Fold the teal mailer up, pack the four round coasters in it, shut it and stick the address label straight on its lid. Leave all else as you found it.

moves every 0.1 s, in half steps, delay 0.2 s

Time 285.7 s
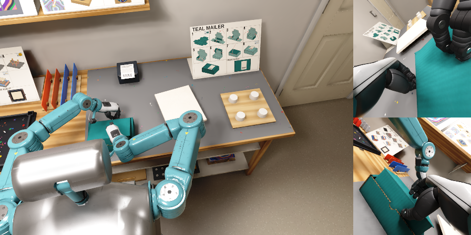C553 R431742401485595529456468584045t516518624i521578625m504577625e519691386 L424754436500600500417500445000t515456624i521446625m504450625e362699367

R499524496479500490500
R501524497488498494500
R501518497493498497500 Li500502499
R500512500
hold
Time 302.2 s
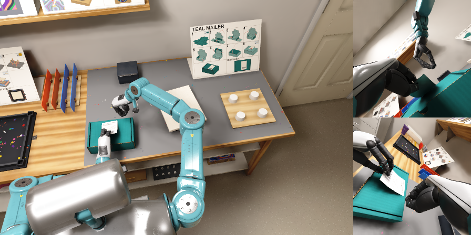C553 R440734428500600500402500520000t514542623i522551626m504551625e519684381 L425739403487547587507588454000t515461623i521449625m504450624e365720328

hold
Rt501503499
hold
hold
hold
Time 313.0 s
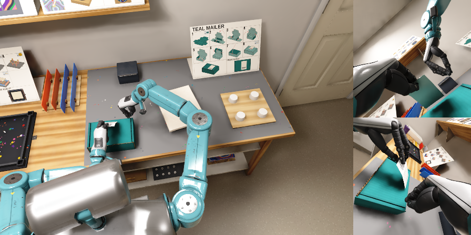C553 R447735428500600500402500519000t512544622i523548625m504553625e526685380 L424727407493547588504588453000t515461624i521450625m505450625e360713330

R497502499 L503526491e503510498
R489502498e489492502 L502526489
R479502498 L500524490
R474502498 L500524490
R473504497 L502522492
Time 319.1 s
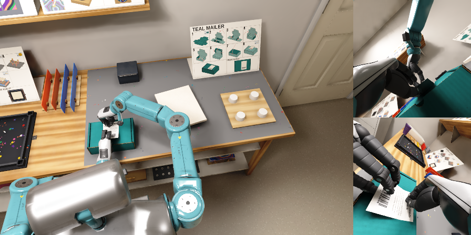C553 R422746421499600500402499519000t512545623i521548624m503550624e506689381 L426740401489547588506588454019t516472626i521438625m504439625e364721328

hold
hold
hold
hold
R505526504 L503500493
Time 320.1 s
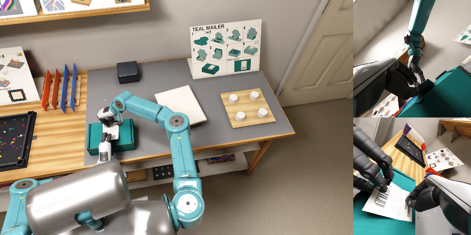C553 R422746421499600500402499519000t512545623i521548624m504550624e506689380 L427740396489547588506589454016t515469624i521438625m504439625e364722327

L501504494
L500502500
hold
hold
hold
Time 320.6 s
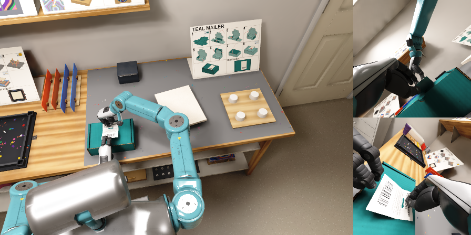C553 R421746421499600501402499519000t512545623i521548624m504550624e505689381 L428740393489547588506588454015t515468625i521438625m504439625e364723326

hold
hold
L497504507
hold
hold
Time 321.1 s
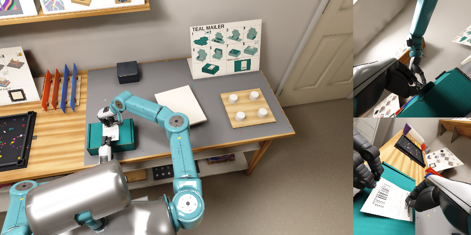C553 R421746421499600501402499519000t512545623i521548624m504550624e505689381 L427741394489547588506588454015t515468625i521438625m504439625e364723326

hold
R506518501 L479488488t500505500i500495500m500494500e478486496
R506508498 L459474475t500511500i500489500m500489500e455476485
R505494494 L441470470t500515500i500485500m500485500e441472475
R507484485m501498499 L435472472e436472467
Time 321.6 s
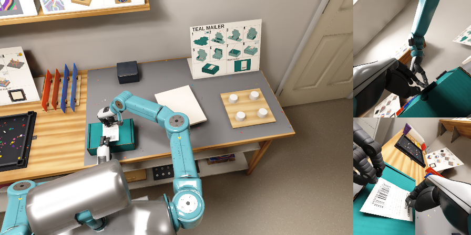C553 R422745421499600500402499519000t512545623i521549625m503551624e506689381 L423738391489547588506588453024t515473625i521434625m504433625e359721325

R508482465 L424476477e432466457
R508488451 L414482484e429462447
R507500457 L407486489e429460440
R503514473 L408488490e433460435
R501518487 L408488490e440458430
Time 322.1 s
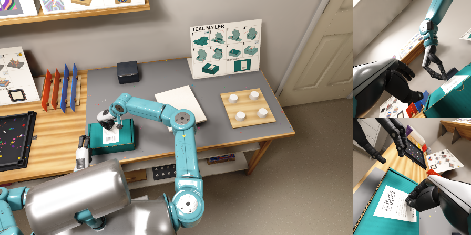C553 R424743412500600500402500519000t512546622i521549625m504553625e513685381 L403732385489547588506588453046t515484625i521423625m504423625e341712312

R501518494t504503500i500496499m500497499 L414488491e449460430
R501520497t503499500i500499500m500499499 L445492494
R500520500
Rt502499500i500499500
Rm500500501
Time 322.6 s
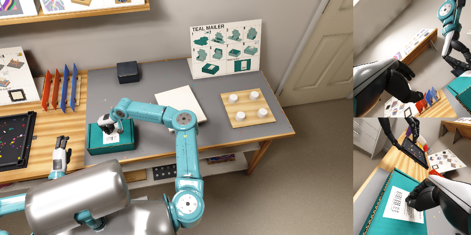C553 R423746411499600500402499519000t512544623i521549625m504552624e513686381 L386729384489547588506588454046t515484625i521423625m504423625e331704299

R503502498t502500500 L498502501
R504490495t503504499i500498499m500499500
R504482478t503507498i499495498m500497499
R506480459e517472500
R508496458i499495498
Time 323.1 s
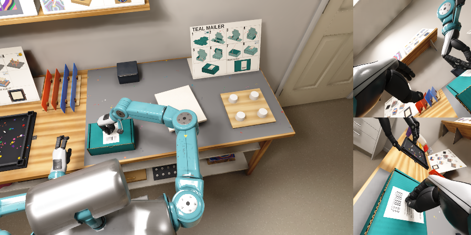C553 R424743408500600500402500519000t512545622i522549625m504552625e514685381 L386730384489547588506588453046t515484625i521423625m504423625e331704299

R504510468t503506498
R502518482t504507498i499494497
R502520492
R501522497t503499501i500499500m501499500
R500520500t503499500i500499500
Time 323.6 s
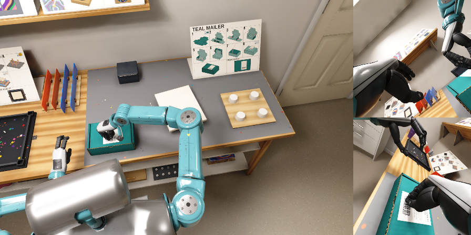C553 R425746402500600500402500519000t512546623i522549625m503552625e517683381 L386730384489547588506588453046t515484625i521423625m504423625e331704299

Rt502499500i500499500
R503518498t502502499i500499499
Rt503506498i499496498m500499499
Rt503508497i499495497m500498499
Rt503508498
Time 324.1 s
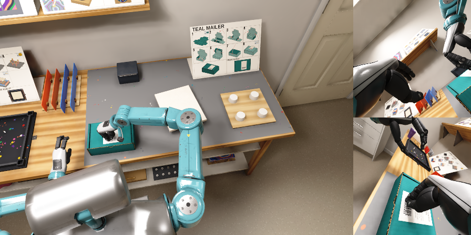C553 R425746402499600501402499519000t513544623i522549625m504551624e517683381 L386730384489547588506588453046t515484625i521423625m504423625e331704299

hold
hold
L502498499
hold
hold
hold
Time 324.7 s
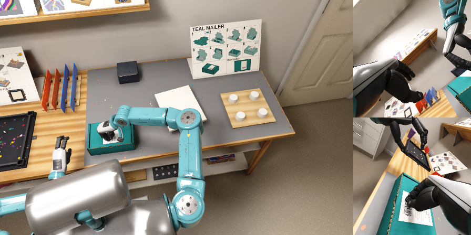C553 R425746402499600501402499519000t513545623i522549625m504551624e517683381 L386729383489547588506588454046t515484625i521423625m504423625e331704299

R503506498
R502492499
R487484506i498494498
R472480512
R474496511
R487514506
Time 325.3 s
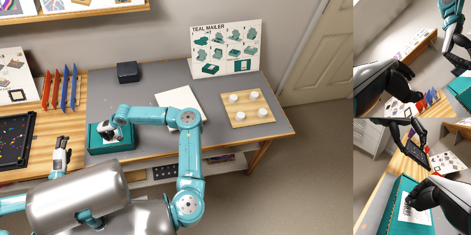C553 R423744402500600500402500519000t512546623i521550625m504552625e514683381 L386729383489547588506588453046t515484625i521423625m504423625e331704299

R498524504
R500524500
R499516498t503500500i500498499m500499499
R502514499t503500500i501499500m500500501
R502502499t503503499i500497499m500499500e498492501
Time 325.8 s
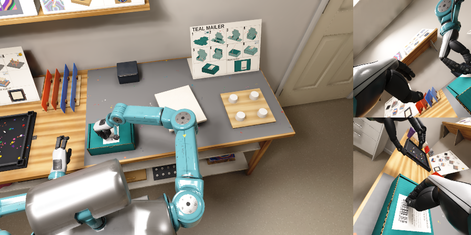C553 R420746404499600501402499519000t512545623i521549625m504551624e512685381 L386729383489547588506588454046t515484625i521423625m504423625e331704299

R501490502t504508498i499494498m500497499
R497480517
R493476539
R488486560
R487498570
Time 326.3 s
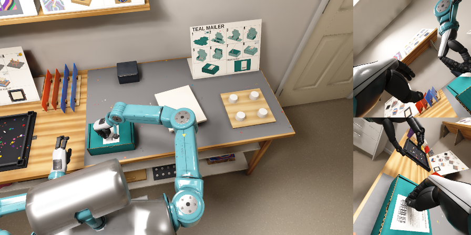C553 R420743406500600500402500519000t512545623i521550625m504552625e511683381 L386729383489547588506588453046t515484625i521423625m504423625e331704299

R491512550t504506497
R496520522
R499524506t503500500i500498499m501499499
R500524500t503500500
R500516500t503500500i501499500
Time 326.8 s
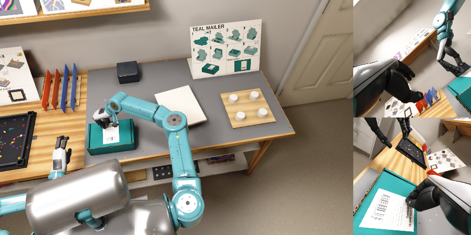C553 R418745418500600500402500519000t512545623i521549625m504552625e504689380 L386729383489547588506588453046t515484625i521423625m504423625e331704299

R502514499t503502499i500498499m500499500
R502504499t503506498i500496498m500498499
R504492499t503508498i499495498e503486501
R518482502t503508498m500497499
R535476505
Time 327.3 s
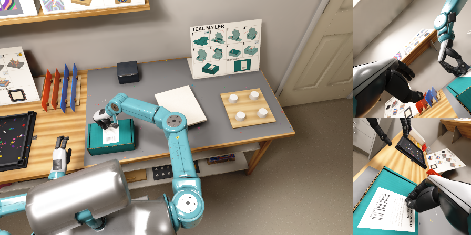C553 R418745418500600500402500519000t513544623i522549625m504552625e504688380 L386729383489547588506588453046t515484625i521423625m504423625e331704299

R555488509
R563500510
R546512507
R518520502
R503524501t503504499i499496498m500498499
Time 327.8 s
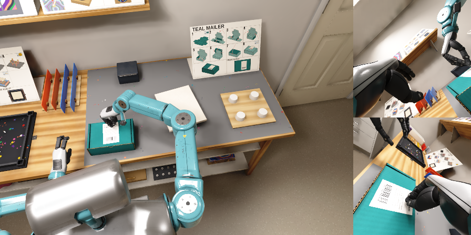C553 R430743420500600500402500519000t513545623i522549625m504552625e515687381 L386729383489547588506588453046t515484625i521423625m504423625e331704299

R500524500t502500500i500499500m500499500
R502516499t502500500
R503514501t503504499i500497499m500499500
R503504501t503508497i499495497m500498499
R502490496t504508497i499494497
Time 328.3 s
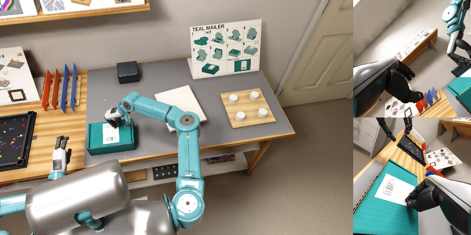C553 R430746420499600501402499519000t512544623i522549625m504551625e515688381 L386729383489547588506588454046t515484625i521423625m504423625e331704299

R505482482m501497499e514478500
R507478461
R512488440
R513502430
R509514450
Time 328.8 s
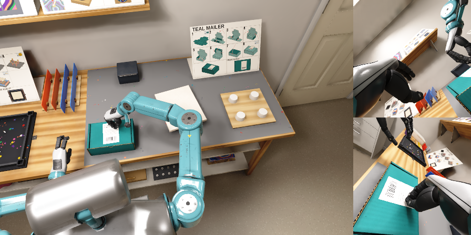C553 R431742414500600500402500519000t513545623i522549625m504552625e521684381 L386729383489547588506588454046t515484625i521423625m504423625e331704299

R504522478
R501526494t503504499i499496499m500498499
R500524500t502500500i499499500m500499499
R500516500t502499500i500499500
R503516501
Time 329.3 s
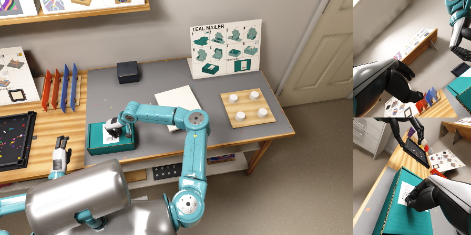C553 R433746406499600500402499519000t513544623i522549625m504551625e524685380 L386729383489547588506588453046t515484625i521423625m504423625e331704299

Rt503504499i500498499m500499500
Rt503508498i499496498m500498500
hold
R503504501t503505499i499498499m500501500e498492501
R503484501t503492501i500510501m500511501
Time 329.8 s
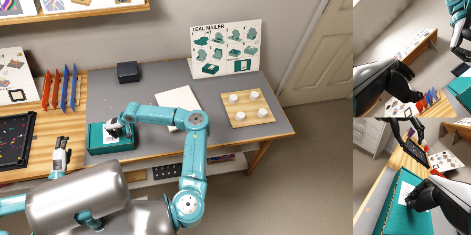C553 R433746406499600501402499519000t513544623i522549625m504551624e524685380 L386729383489547588506588454046t515484625i521423625m504423625e331704299

R510458500t502477502i501522502m500520502
R522434500t503474502i500523501m500523501
R547432497t501479500i499520499
R579440499m500508499
R603446497m500503499e589474470
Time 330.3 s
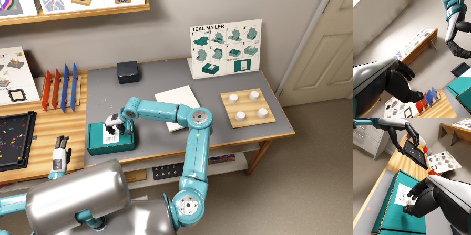C553 R440733405500600500402500519042t516519625i521575626m504576626e530679379 L386729383489547588506588454046t515484625i521423625m504423625e331704299

R611446496
R610446494
R609448495
R585460497
R545480498
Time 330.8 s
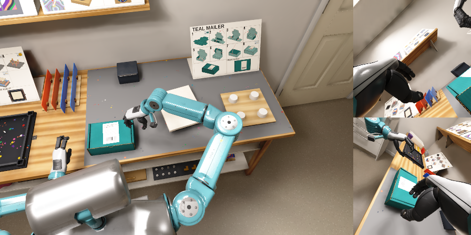C553 R466721404499600501402499519047t516516624i521578625m504578625e554675369 L386729383489547588506588453046t515484625i521423625m504423625e331704299

hold
hold
R498500501
hold
hold
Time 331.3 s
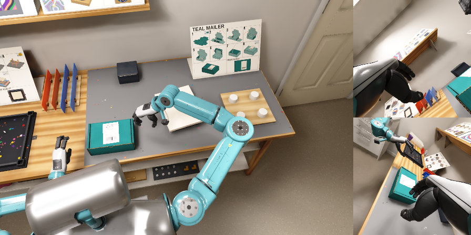C553 R471718404500600500402500519047t515516624i521578625m504578625e557675366 L386729383489547588506588453046t515484625i521423625m504423625e331704299

hold
hold
hold
hold
hold
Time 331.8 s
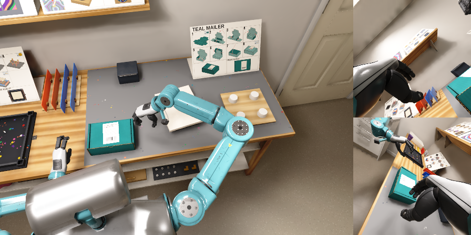C553 R471718404500600500402500519047t515516624i521578625m504578625e557675366 L386729383489547588506588453046t515484625i521423625m504423625e331704299

hold
hold
hold
hold
hold
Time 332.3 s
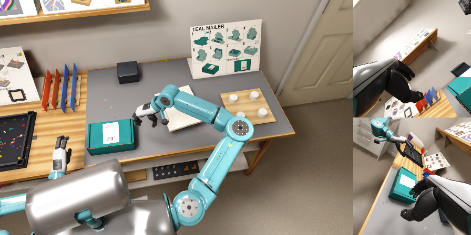C553 R471718404500600500402500519047t515516624i521578625m504578625e557675366 L386729383489547588506588453046t515484625i521423625m504423625e331704299

done
